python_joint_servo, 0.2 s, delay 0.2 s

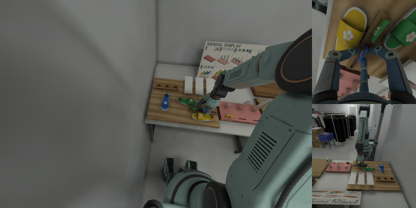R joints 8 22 115 3 34 -9, 414 -59 854, 0 0 -100, 100 -1 0, 27, tips 0 -22 146, 18 11 146, -18 11 147. Torso joints 232. Base. Camera 42 219 1465, 52 7 -85, 13 -99 0
arm.servo_j([0.136, 0.390, 2.002, 0.046, 0.585, -0.165])
arm.gripper.move(0.027)
arm.move_thumb(0.000, -0.022, 0.146)
arm.move_index(0.018, 0.011, 0.146)
arm.move_middle(-0.018, 0.011, 0.147)
torso.move(0.232)
base.move(0.000, 0.000, 0.000)

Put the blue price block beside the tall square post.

arm.gripper.move(0.017)
arm.move_thumb(0.000, -0.017, 0.147)
arm.move_index(0.014, 0.009, 0.146)
arm.move_middle(-0.013, 0.007, 0.147)
